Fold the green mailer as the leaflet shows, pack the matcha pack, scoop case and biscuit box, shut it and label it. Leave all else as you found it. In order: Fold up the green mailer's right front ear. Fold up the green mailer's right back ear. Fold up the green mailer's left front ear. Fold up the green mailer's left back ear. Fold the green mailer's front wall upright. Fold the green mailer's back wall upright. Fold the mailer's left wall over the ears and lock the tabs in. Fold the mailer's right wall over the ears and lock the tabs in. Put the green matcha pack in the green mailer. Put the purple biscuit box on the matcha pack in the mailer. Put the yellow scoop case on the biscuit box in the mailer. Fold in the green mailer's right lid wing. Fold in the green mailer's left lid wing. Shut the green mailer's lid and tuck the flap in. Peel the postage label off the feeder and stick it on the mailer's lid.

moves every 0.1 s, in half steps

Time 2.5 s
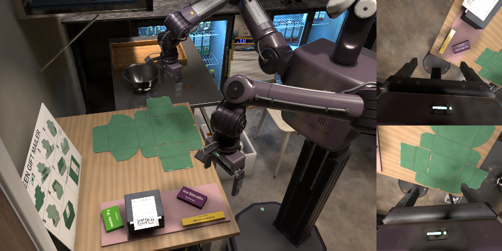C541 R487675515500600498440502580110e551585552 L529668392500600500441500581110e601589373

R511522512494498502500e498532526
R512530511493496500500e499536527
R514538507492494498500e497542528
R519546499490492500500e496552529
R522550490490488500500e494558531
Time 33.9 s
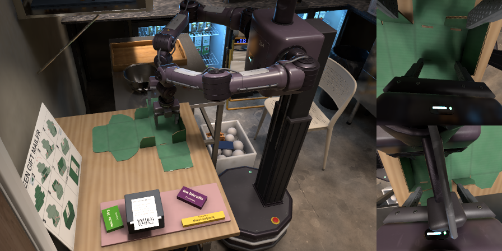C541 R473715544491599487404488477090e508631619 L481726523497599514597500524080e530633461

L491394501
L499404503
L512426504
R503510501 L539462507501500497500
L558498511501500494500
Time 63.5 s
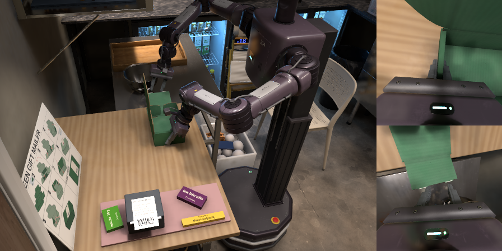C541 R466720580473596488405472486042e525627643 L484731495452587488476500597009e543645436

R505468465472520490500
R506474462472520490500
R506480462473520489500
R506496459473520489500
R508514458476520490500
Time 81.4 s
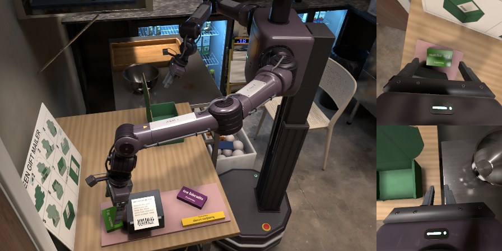C541 R478705567450586487475500597024e536630646 L444716399475596489459500591102e533633422

R505498504 L506494505
hold
hold
hold
R501500502500502500500 L496534501
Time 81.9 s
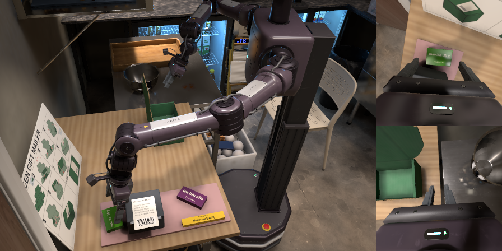C541 R479705568450586487475500597024e536629646 L444716399475596489459500591102e533633422

R500500500 L489568498
L493568500
R501500502 L501546502
L506520501
L505502504
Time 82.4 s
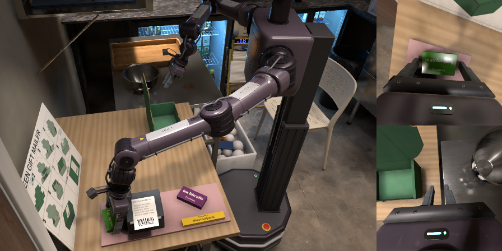C541 R478705567450586488476500597024e536630646 L442730398475596489459500591102e528640428

hold
hold
L504498502498500501475
hold
hold
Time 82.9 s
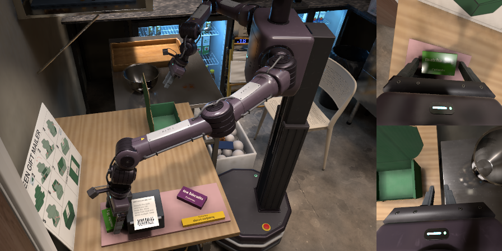C541 R478705568450586488476500597024e536630646 L442730398474596488459500591102e529640428

hold
hold
hold
hold
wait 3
L504476502
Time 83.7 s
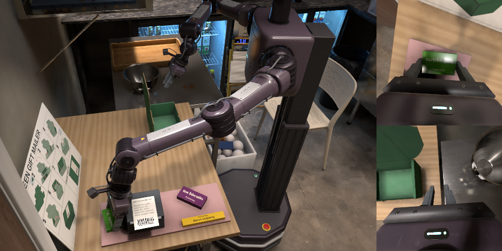C541 R478705567450586488476500597024e536630646 L442730398474596489459500591083e529640428

L504450502
L506424505
L512410514
L523414530e526456470
L537432547502502499500
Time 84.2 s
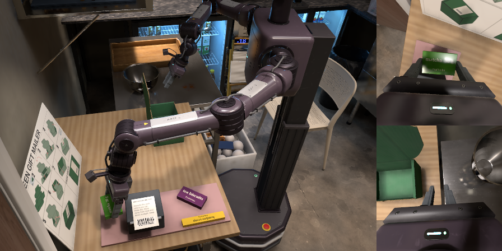C541 R478705567450586488476500597024e536630646 L444711401474596488459500591083e535631420

L550456563502506499500
R501498502 L558478574500508500500
L564492580500510500500
L567496580502512499500
L567496580502512499500
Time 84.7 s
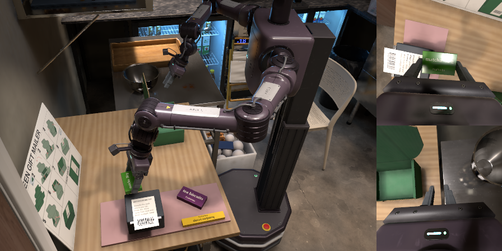C541 R478705567450586488476500597024e536630646 L460705421473596491467500594083e550629410

L567496580500512500500
L567498580500512500500
L567498580502510499500e515496494
L567496580501510497500
L565496582502512499500
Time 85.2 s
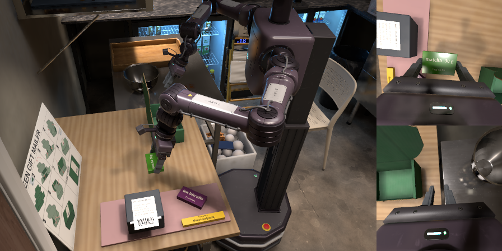C541 R478705567450586488476500597024e536630646 L478704442473596493477500597083e557629407

L565498582502512499500
L562498581500510500500
L552498583500510500500
L537500586500512500500e453494520
L512504593502514499500e432478534
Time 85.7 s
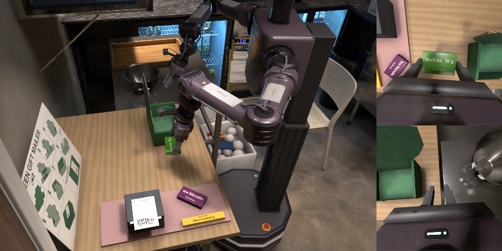C541 R479705568450586488476500597024e536630646 L492704465472596496487500599083e553629409

L490506596502514499500e416470547
L479506597500514500500e409476562
L475506599500514500500e411472572
L477506598500514500500e421474576
L477506598500514500500
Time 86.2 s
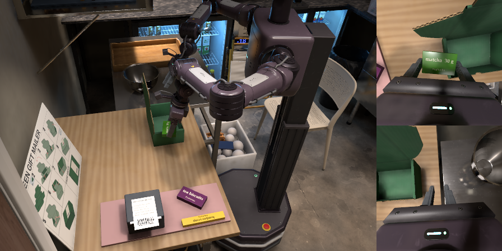C541 R478705568450586488476500597024e536630646 L487706492473596500501500600083e530621425

L477508598500512500500
L476510596501512502500
L479518589501510502500
L481530578e461512575
L488556549e474528554
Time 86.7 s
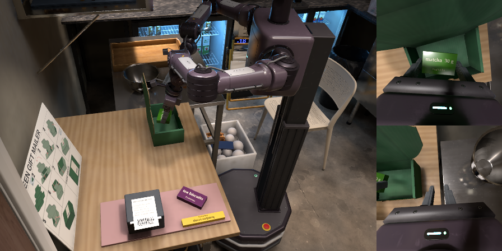C541 R478705568450586488476500597024e536630646 L480711517473596502510501600083e515623448

L496576519e485552525
L502578503
L502568496
L502548496
L503528498
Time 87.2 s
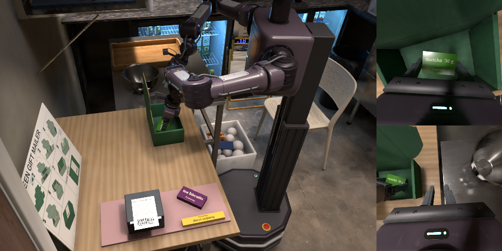C541 R478705568450586488476500597024e536630646 L479730520472596502510500600083e514634452

hold
L504502499
hold
hold
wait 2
R502498496
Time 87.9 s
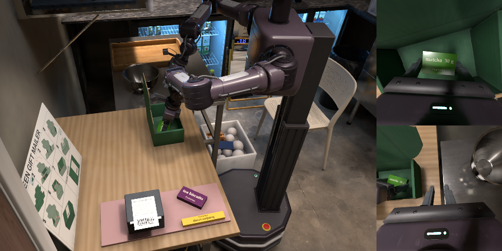C541 R478705568450586487476500597024e536630646 L479732520472596502510500600083e514635452

hold
hold
hold
L502500499500500500512
hold
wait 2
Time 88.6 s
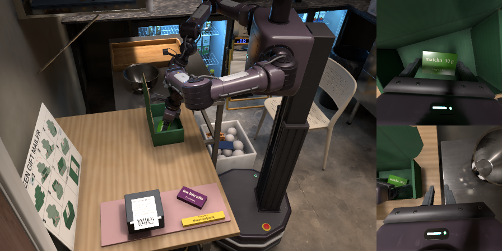C541 R478705568450586487476500597024e535630646 L479732520472596502510500600095e514635452

hold
hold
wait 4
L501498494
hold
hold
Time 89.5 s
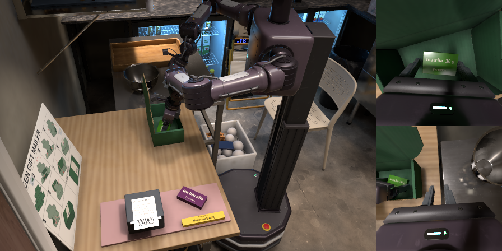C541 R478705568450586487476500597024e535630646 L479732520472596502510500600095e514635452

hold
L502468499
L502438499
Re498500497 L507434500e501464494
L510440500
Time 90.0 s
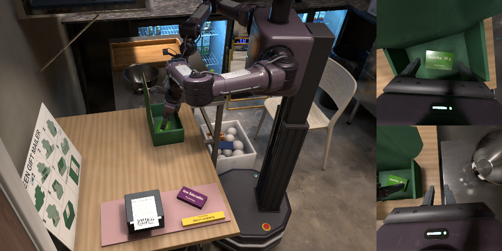C541 R478705568450586487476500597024e535630646 L480720520472596503510500600095e514630450

L510444500
L511448495500502500500
L520466458499506498500
L529486418499510498500
L534494397501512497500e557492403
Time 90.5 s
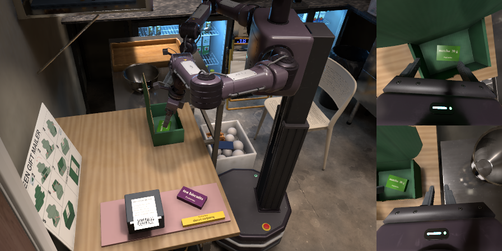C541 R478705568450586487476500597024e535630646 L485711508473596504515501599095e519625440

L535494394501512497500e567494406
L532494398499512498500e574498413
L532496401499512498500e581504421
L532494401498512497500e593506423
L535496402498512497500e594508436
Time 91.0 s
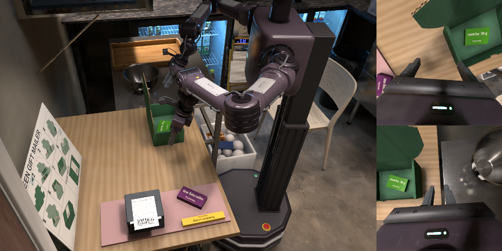C541 R478705567450586487476500597024e535629646 L493709480476597506527501596095e542625415

L534496400499512498500e598510445
L534494400499512498500
L534494400499512498500
L534498400498512497500
L532498401498510497500
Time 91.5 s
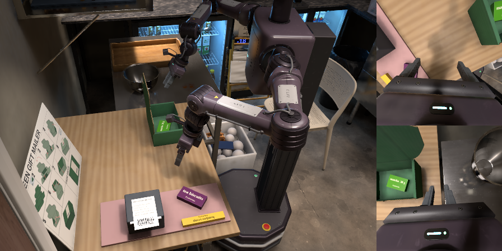C541 R478705567450586488476500597024e535629646 L502709452479597508538501592095e572628403

L533502403499510498500e584520492
L533508403499510498500e578520500
L532512401499510498500e565518504
L530514402499508498500
L530518409499506498500
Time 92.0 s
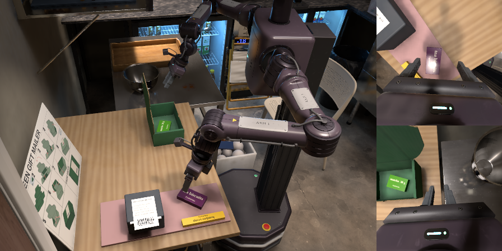C541 R478705567450586488476500597024e535629646 L510712425481598510546500589095e594633402

L519522446499504498500
L509522484
L501514502
hold
hold
